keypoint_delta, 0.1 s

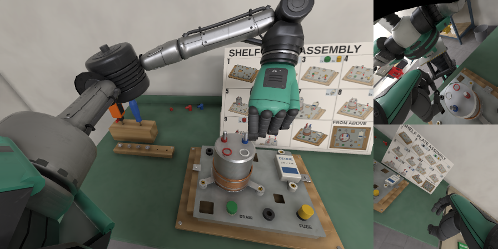R 483 160 30, 0 100 0, 25 0 97, 31, tips 15 24 124, 24 70 126, 6 70 125, -10 40 66, -22 39 59. L 122 240 245, 0 100 0, 38 0 93, 4, tips 18 -32 107, 18 -59 108, 6 -43 67, -9 -41 61, -21 -40 55. Base. Head 34 33. Camera 492, -5 64 77, 100 8 0

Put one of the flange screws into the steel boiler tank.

R500500500t500500500i500501500m500500500r500500500l500500500 L521505486502499496500500507t500497498i500505498m500500500r500500500l501500500 B500500500
